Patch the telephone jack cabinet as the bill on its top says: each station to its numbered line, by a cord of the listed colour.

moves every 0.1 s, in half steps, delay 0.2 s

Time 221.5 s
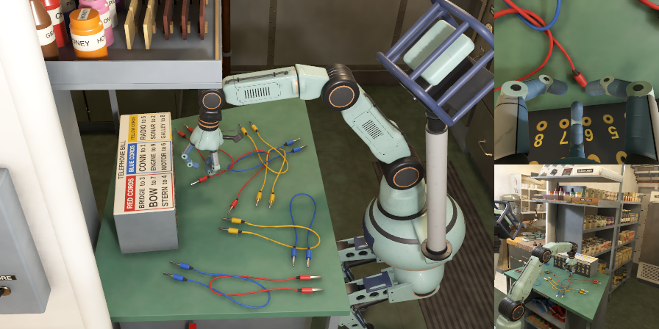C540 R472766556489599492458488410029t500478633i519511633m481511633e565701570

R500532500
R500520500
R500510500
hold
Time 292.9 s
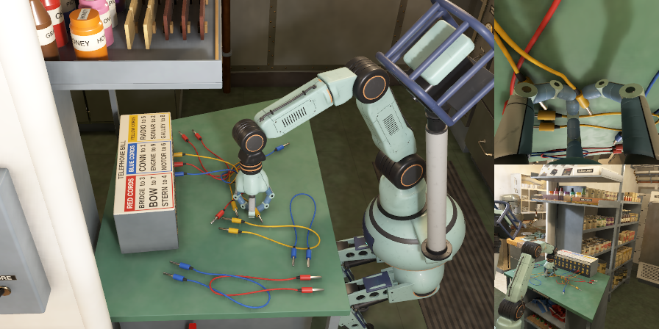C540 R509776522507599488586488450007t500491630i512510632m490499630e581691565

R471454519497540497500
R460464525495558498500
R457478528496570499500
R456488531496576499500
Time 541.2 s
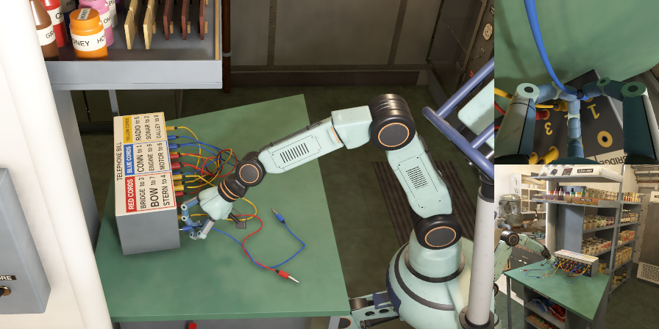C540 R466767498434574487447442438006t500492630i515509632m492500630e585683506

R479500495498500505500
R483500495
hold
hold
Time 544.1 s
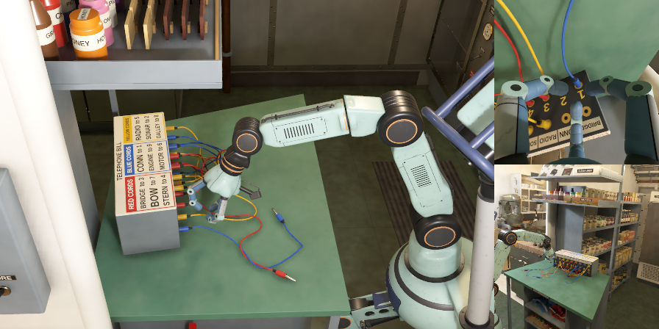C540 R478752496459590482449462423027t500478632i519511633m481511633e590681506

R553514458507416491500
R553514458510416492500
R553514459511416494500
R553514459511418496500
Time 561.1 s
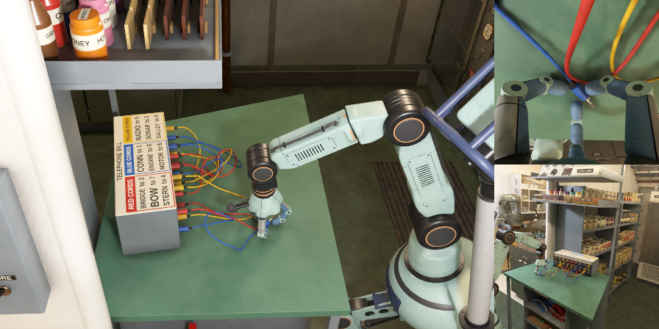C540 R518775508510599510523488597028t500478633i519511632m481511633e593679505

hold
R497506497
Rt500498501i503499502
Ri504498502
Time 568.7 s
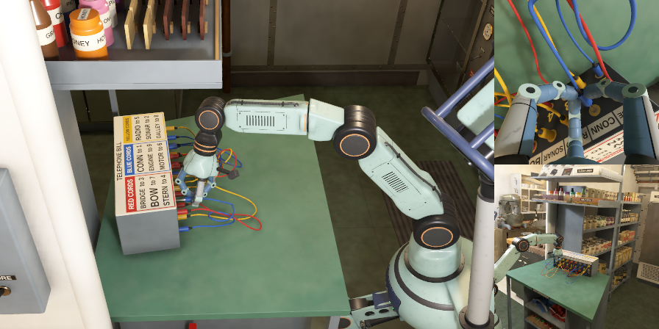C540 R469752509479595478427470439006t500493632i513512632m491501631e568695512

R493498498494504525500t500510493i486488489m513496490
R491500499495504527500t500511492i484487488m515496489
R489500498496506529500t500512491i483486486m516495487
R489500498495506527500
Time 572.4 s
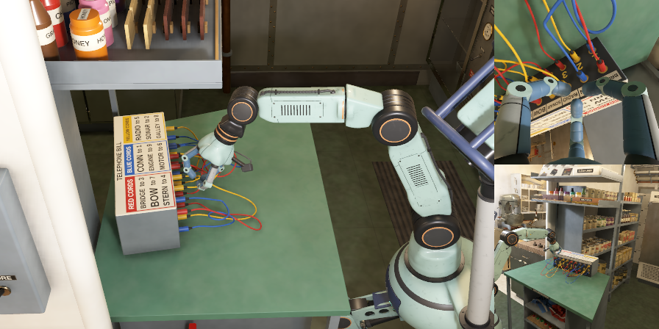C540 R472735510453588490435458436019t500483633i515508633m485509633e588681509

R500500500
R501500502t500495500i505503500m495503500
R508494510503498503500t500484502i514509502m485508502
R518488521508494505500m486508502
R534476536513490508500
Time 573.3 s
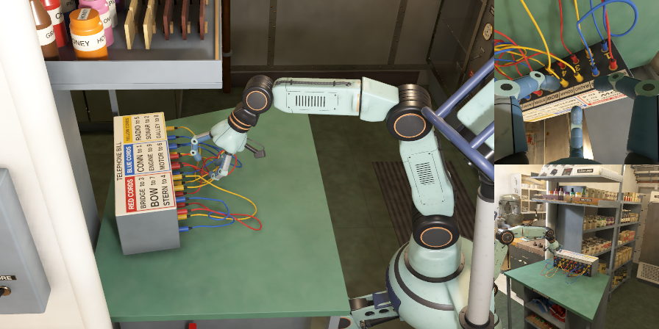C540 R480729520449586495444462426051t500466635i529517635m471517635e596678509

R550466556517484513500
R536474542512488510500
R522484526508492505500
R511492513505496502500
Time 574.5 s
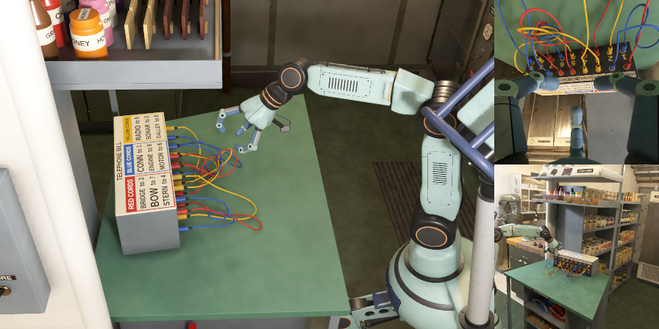C540 R493719536438579500460469414052t500466635i529517635m471517635e614673505

hold
hold
hold
hold
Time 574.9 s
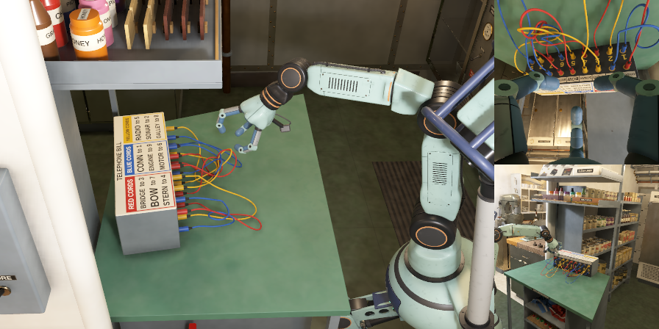C540 R493719536438579500460469414052t500466635i529517635m471517635e614673505

done
